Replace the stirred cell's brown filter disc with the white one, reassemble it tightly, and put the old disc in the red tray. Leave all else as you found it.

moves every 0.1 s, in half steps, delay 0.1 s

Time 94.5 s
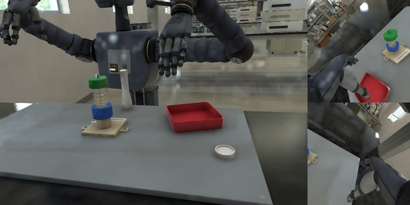C521 R401510438500600500461500408096t515488623i521606624m504606625r487607622l472604602e355491512 L510532403500600500539500592096t515512623i521394624m504394625r487393622l472396602e575532458

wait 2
Li501500500r500511501l500502501
Li502500500m501500500r500542494l502524507
Li502500500m502500500r502563467l506554496
Lr503550448l507560468
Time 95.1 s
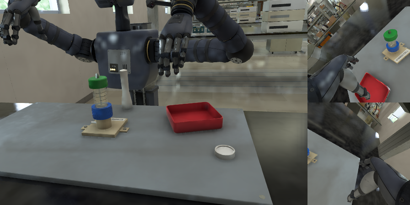C521 R401510438500600500461500408096t515488623i521606624m504606625r487607622l472604602e355491512 L510532403500600500539500592096t515512623i523395624m505394625r488438613l474424609e575532458

Ll505538455
Ll501511465
Ll500500486
Lt500499500i501502501m500501500r500499495l500499494
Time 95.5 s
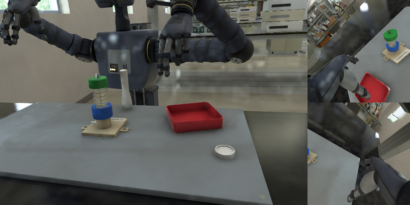C521 R401510438500600500461500408096t515488623i521606624m504606625r487607622l472604602e355491512 L510532403500600500539500592096t515512623i523394624m506394625r490461570l478462563e575532458

L492502497502504501500t500491501i500508501m500509500
L481506492505512503500t500489501i500508501m500512500
L462512481512526508500t500493501m500510500
L441516469517540511500t500495500i500504500
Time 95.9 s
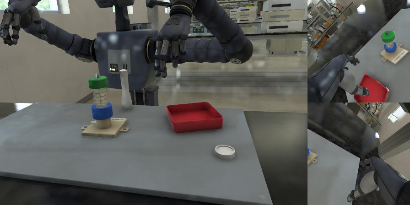C521 R401510438500600500461500408096t515488623i521606624m504606625r487607622l472604602e355491512 L506533401497600505548497588083t515502624i523403626m506405625r490460566l479461560e572532455

L427522462520548514500i500501500m500501500
L419524459523552516500t500490501i500504501m500503500r500500498l500499499
L416524460523554516500t500499500i500502500m500501500r499500500
L416526460523554516500r500500501
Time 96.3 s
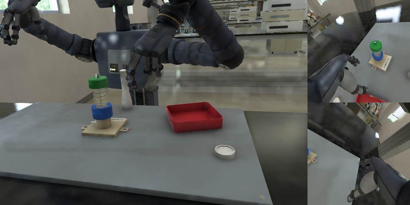C521 R401510437500600500461500408096t515488623i521606624m504606625r487607622l472604602e355491512 L488538393492597524578491562074t515496625i523407626m506408625r490460565l478461559e557535442

L419524459521552515500r500500501l501500501
L421524460521550515500t500502500
L428522468518546512500
L441520479515536510500
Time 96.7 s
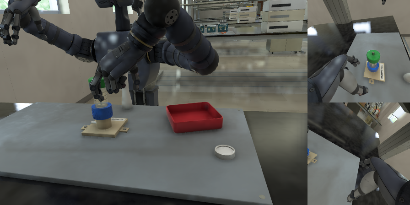C521 R401510437500600500461500408096t515488623i521606624m504606625r487607622l472604602e355491512 L473542387494591541595493530077t515499624i523407626m506407625r490460566l479461560e538535433

L453518487513530509500
L460518492512528508500
L464524510510524507500
L468530529508520506500
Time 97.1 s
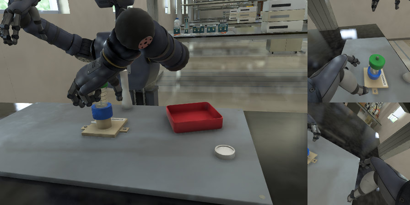C521 R401510437500600500461500408096t515488623i521606624m504606625r487607622l472604602e355491512 L463546385499586551600498507077t515499625i523407626m506407625r490460566l479461560e514529429

L483530542505512503500
L498526549e568558503
L504520547
L502514536t500497500i500502500m500503500
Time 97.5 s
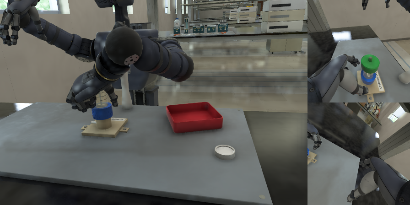C521 R401510437500600500461500408096t515488623i521606624m504606625r487607622l472604602e355491512 L460553395501585553600500499077t515499625i523407626m506407625r490460566l479461560e521540430

L499506519t500496500i500504500m500505500
L498502506t500496500i500504500
Lt500496500i500504500m501504500
Lt500498500i501500500m500501500
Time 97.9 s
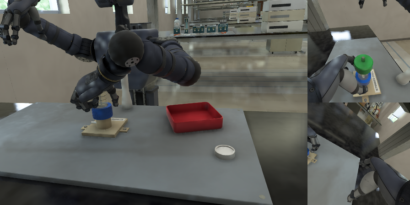C521 R400510437500600500461500408096t515488623i521606624m504606625r487607622l472604602e355491512 L459554398501585553600500499068t515495625i523411626m506412625r490460566l479461560e524542430

Lt500487500i500506500m500506499r500500498l500500498
Lt500498500i500501500m500502500r500500499l500500499
Lt500489499i500507500m500506499r500500498l500500498
Lt500505500i500499500m500498501r500500501l500500501
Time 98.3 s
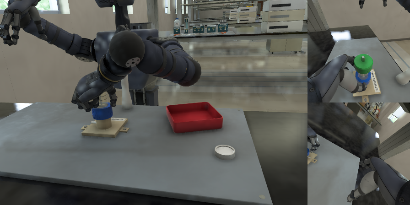C521 R401510437500600500461500408096t515488623i521606624m504606625r487607622l472604602e355491512 L459554398500585553600500499057t515488625i524415626m506417625r490460565l479461558e524542430

Li500499500
hold
hold
hold
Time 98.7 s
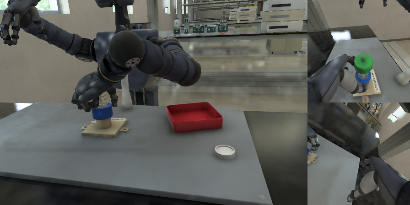C521 R401510437500600500461500408096t515488623i521606624m504606625r487607622l472604602e355491512 L460554398500585553600500499063t515492625i524414626m506414626r490460566l479461559e524542430

L500508507i500499500m500501500
L499516512t500496500i500502500m500503499r500500499
L501518513t500499500i500501500m500500499r499500500
L499516512t500494500i500503500m500503500r500500499
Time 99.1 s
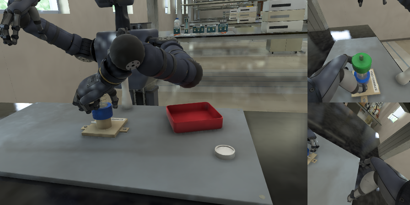C521 R401510437500600500461500408096t515488623i521606624m504606625r487607622l472604602e355491512 L460556400501585553600500499060t515491625i524415626m506416625r490460566l479461559e526545431

L500510507t500498500m500503501r500500501
L501504503t500490500i500511500m500511501
Lt501488499i500506500m500506499r500500499l500500499
Lt502472494i499513498m500513496r500500497l500500497
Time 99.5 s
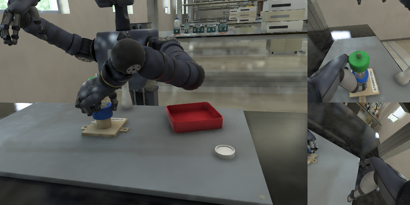C521 R401510437500600500461500408096t515488623i521606624m504606625r487607622l472604602e355491512 L459558401500585553600500499051t515487625i524421626m506421626r490460566l479461560e527546431

Lt504457486i498519496m499520493
Lt504457485i498520496m499521493r500500497l501499497
Lt504455484i498524495m499525492r500500497
Lt504457484i498523495m500524492r500500497l501499498
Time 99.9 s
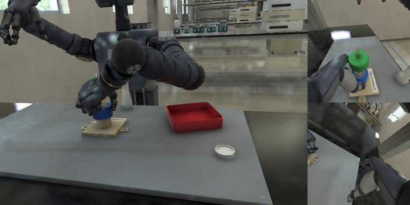C521 R401510438500600500461500408096t515488623i521606624m504606625r487607622l472604602e355491512 L460558401501585553600500499047t515484625i524422626m505421625r490460562l479460556e527546431

Lt504460486i498521495m500523493r500500497l500500498
Lt503464489i498518496m500519494l500500498
L500498500499490502500t502469492i498516497m500517496r500499497l500500498
L501498498499478502500t502471493i498514498m500515496l500499498
L503500499500460500500t503473494i498512498r500499498l500499498
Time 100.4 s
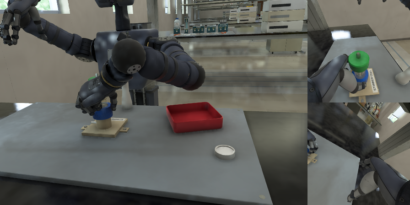C521 R401510437500600500461500408096t515488623i521606624m504606625r487607622l472604602e355491512 L460558401498585553600500504048t514485624i524422625m507421626r490459558l479459553e530547432

L506500499500444500500t505475495m499515496r500499498
L506500499499434502500i498512498
L507500500501428503500t507472494i498514497m499517495r499499499
L508500503501426503500t507468492i498515497m499518495r499498499e588498541
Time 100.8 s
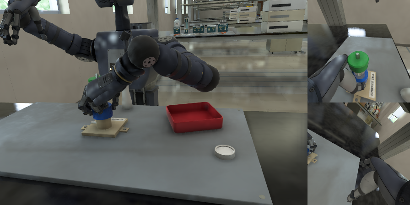C521 R401510438500600500461500408096t515488623i521606624m504606625r487607622l472604602e355491512 L460558401478585547590500543048t514485624i524422626m506421626r490458556l478458551e547551438

L507500505500428500500t505466491i498516497m499518495
L505498506500430500500t504464490i498517497m499518495
L505498506502430501500t503464490
L504500508502428501500
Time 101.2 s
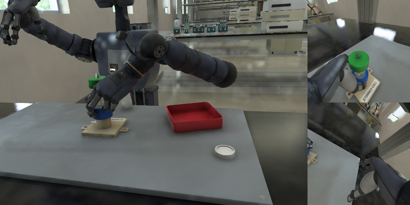C521 R401510437500600500461500408096t515488623i521606624m504606625r487607622l472604602e355491512 L460558401456585529555500583048t516485624i524422625m506421625r490457556l478458551e560548445

L504500508501428498500t503465490
L503500509501430498500t503466491i498517497m500518495
L502500508502430501500t502467491i498516497
L502500508502432501500t502468492m500517495
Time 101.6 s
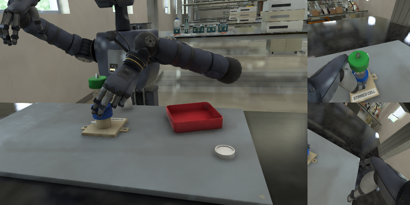C521 R400510437500600500461500408096t515488623i521606624m504606625r487607622l472604602e355491512 L460558401447585503506501600048t516484624i524422625m506421625r490457556l478458551e560547445

L502498508501438498500t501476495i498512498m500513497
L500498507501454498500t500492499i499504499m500505499
L501498506501470498500t500501500i500499500m500499500
L502498504501484498500t500502500i500498500m500498500
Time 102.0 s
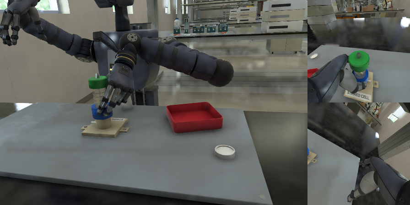C521 R400510437500600500461500408096t515488623i521606624m504606625r487607622l472604602e355491512 L460558401449584483469501595049t516485624i524421625m506421626r490457556l478458551e552547440

Lt501503500i500497500m500497500
Lt500504500i500497500m500497500
Lt500507500i500494500m500494500r500502504l500501502
Lt499504500i500496500m500497500l501502505
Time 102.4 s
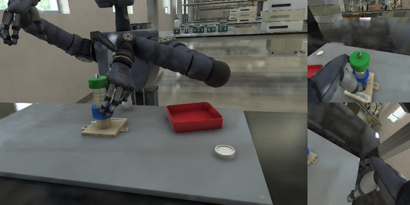C521 R401510438500600500461500408096t515488623i521606624m504606625r487607622l472604602e355491512 L461557402451585480462500593058t516489624i524417625m506417626r490457556l478458551e550547439

L498502499500502500500i500499500m500499500r500502507l500501504
L500500500500512500500r500500504
L501500498500528500500t499499500r500500504l500500502e532494517
L503502495503552499500
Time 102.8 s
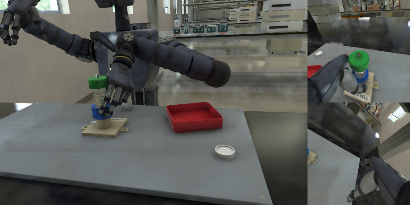C521 R401510437500600500461500408096t515488623i521606624m504606625r487607622l472604602e355491512 L460557402450585483469500595063t515492624i524414625m506414626r490459563l478460556e553547440

L503502492503572499500r500500502
L501500491502584501500r500500502l501500502
L498498492499586502500
L497498491499586502500r500501501
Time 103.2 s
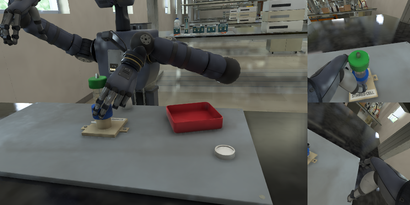C521 R401510438500600500461500408096t515488623i521606624m504606625r487607622l472604602e355491512 L461558401449585513522499597062t515492624i524414625m506414626r490459565l478460558e561547446

L496498492501588503500l500501501
L493498493501590503500
L493498493499590502500
L491500496499592502500
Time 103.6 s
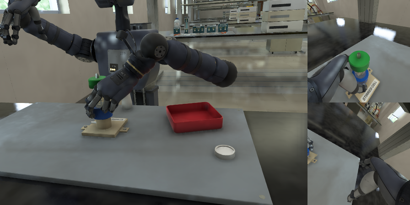C521 R401510438500600500461500408096t515488623i521606624m504606625r487607622l472604602e355491512 L460558401464585539572499570062t515492624i524414625m506414626r490460566l478461559e555549442

L489500498499592502500t500498500i499502500m500503500
L491500499499588502500t500495500i499505500m500505500
L493500500498582499500m500505500
L494500501498566499500t500496500i500505500m500505500
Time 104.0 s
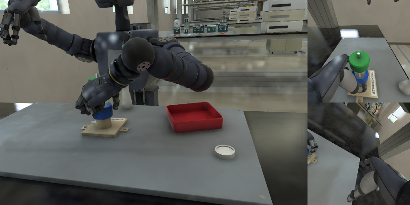C521 R401510437500600500461500408096t515488623i521606624m504606625r487607622l472604602e355491512 L459558400499584554600501501056t515489624i523418625m506418626r490460566l478461559e524545430

L496498502498542499500t500496500i500505500m500505500e437462489
L500500500498512499500t500492500i500503500m500504499r500500499e491476499
L504500498500484500500t501477496i499509499m500509497r500500497l501499498
L507500497500454500500t502464491i499515497m500515495
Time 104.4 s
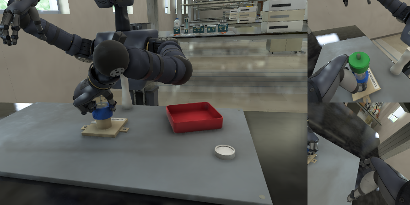C521 R400510438500600500461500408096t515488623i521606624m504606625r487607622l472604602e355491512 L459557401512585552598500478050t515487625i523422626m506422626r490460566l478461559e520541430

L508500498498430499500t503467492r500500497l501499497
L510500500500416500500t502469493i499515497m499517496r500500497
L509500501500410500500t502475495i498512498m499514497l501500498
L511500502500406500500t501480497i499510499m499511498r500500497l500500498
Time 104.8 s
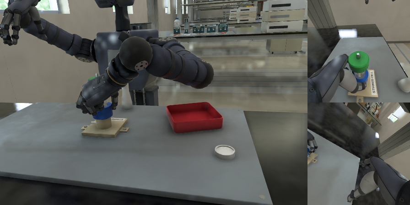C521 R401510437500600500461500408096t515488623i521606624m504606625r487607622l472604602e355491512 L460558401489585552598500522048t515485624i524423625m507422625r490460562l479460556e537546434

L509500504500406500500t501485498i499507499m500508498l500500498
L508502506500410500500t501489499i499505500m500507499r500499497l500500498
L507502507500414500500t501491499i499504499m500506499r500499497l500499498
L506502509501416498500t501492499l500499498
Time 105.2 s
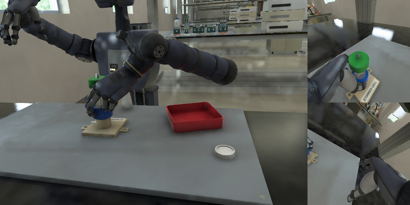C521 R401510438500600500461500408096t515488623i521606624m504606625r487607622l472604602e355491512 L460557401456585529556500583049t515486625i524422626m507421626r490460559l478460553e561546445

L505502511501416498500t501490499i499506499m499508498r500499499
L503502509500416500500t501486498i499509499m499511498l500499499
L500502510500416500500t502482497i498512499m499513497r500498499
L502500508500426500500t501490499i499506500m500507499r500499500
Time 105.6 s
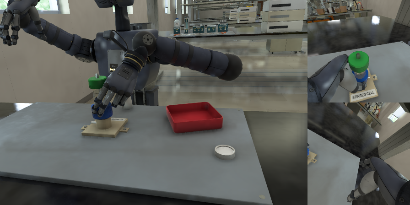C521 R401510437500600500461500408096t515488623i521606624m504606625r487607622l472604602e355491512 L460557401447585498497500600049t516485624i524421625m506421626r490459557l478458552e558544443

L500500507500446500500t500499500i500501500m500501500r500501500l500501500
L501500506501474498500t500502500i500498500m500498500
L503500502501504498500t500503500i500497500m500497500
L504500498501532498500t500504500i500496500m500497500
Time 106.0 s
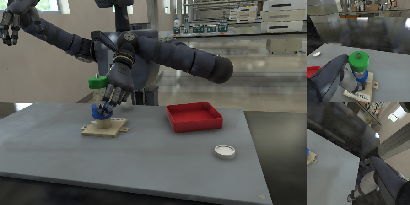C521 R400510437500600500461500408096t515488623i521606624m504606625r487607622l472604602e355491512 L460557402450585482467500594053t515486624i524419626m507418626r490459557l478459552e553544440

L502502494501560498500t500505500i500496500m500496500r500500502l501500501
L501500491500578500500m500497500l501500503
L501500491502584501500t500502500i499499500m500499500r500500505l501501503
L500498490501586503500l500501505
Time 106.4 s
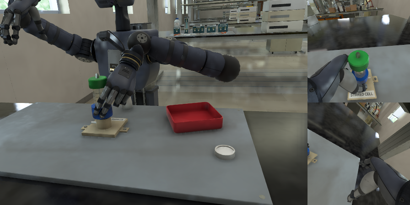C521 R401510438500600500461500408096t515488623i521606624m504606625r487607622l472604602e355491512 L460558402448585503505499600061t515491624i524415626m507415626r490459558l478459553e560545445

L497498491499586502500l500501504
L494498491499588502500r500500502l500501504
L493498493499590502500r500500502l500500502
L492500494499590502500r500500502e415506454
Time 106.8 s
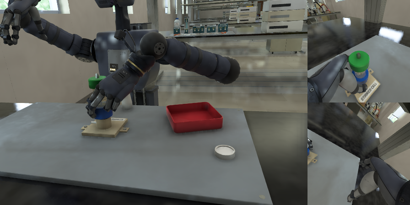C521 R401510438500600500461500408096t515488623i521606624m504606625r487607622l472604602e355491512 L460558401463585538571499571062t515491624i523415626m507415626r490460563l478461559e554548441

L491498496499592502500r500500502l501500501e399494453
L489498498499592502500t500495500i500504500m500505500r500500502e383482454
L490500500500588500500e376470461
L493500500498576499500t500495500i500504500m500506500
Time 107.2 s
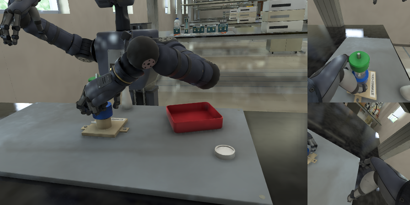C521 R401510437500600500461500408096t515488623i521606624m504606625r487607622l472604602e355491512 L460557400490584553598500518060t515491624i523416626m507416626r490460565l479461560e536546433

L494500501498556499500t500501500i500504500m500505500
L497500501498530499500t500498500i500501500m500502499
L503500499498500499500t500480497i499509499m499509497r500500498l500500498
L507500497500472500500t502463491i499516497m499516495r500500497l500500497
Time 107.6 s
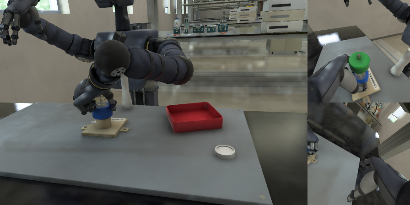C521 R400510438500600500461500408096t515488623i521606624m504606625r487607622l472604602e355491512 L459557401512585552597500476052t516489625i523421626m507422625r490460566l479461560e518541429

L508500498500444500500t503459488i499518496m499519494
L508500498500424500500t503463490m499520494r500500497l501500497
L510500500500412500500t502470493i499514497m500516496r500500497e627524538
L511500502500408500500t502476495i499511498m500513497l501499498e625508547
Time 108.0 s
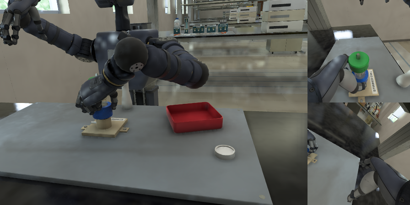C521 R401510438500600500461500408096t515488623i521606624m504606625r487607622l472604602e355491512 L459557401494585553599500512047t516485624i524423625m506422625r491460562l479461557e533546432

L511500502500408500500t501482497i499508499m500510498r499500497l500500498
L509500504501408498500t501488499i499506500m500508499l500500498
L508502506501410498500t500491499i499504499m500506499r500499497l500500498
L507502507500414500500t501493499i499503499m499505499r500499498l500499498
